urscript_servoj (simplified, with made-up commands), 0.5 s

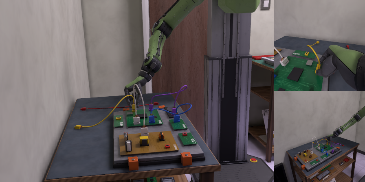R joints -15 46 74 -39 123, 385 -596 846, 52 1 -85, -2 -100 -2, 5, tips 10 33 125, 16 62 126, 7 45 66, -10 42 59. Torso joints 838. Base. Camera 1671 -613 1271, -96 3 -27, 4 100 -5
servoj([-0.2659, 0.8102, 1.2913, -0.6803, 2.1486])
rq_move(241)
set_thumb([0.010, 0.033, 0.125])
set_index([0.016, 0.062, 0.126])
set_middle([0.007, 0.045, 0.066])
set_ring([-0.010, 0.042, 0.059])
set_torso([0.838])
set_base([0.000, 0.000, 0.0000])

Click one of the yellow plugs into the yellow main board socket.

servoj([-0.2461, 0.8013, 1.3004, -0.7418, 2.1744])
rq_move(255)
set_thumb([0.013, 0.042, 0.123])
set_index([0.017, 0.053, 0.124])
set_middle([0.007, 0.045, 0.067])
set_ring([-0.010, 0.042, 0.060])
set_base([0.000, 0.000, -0.0001])
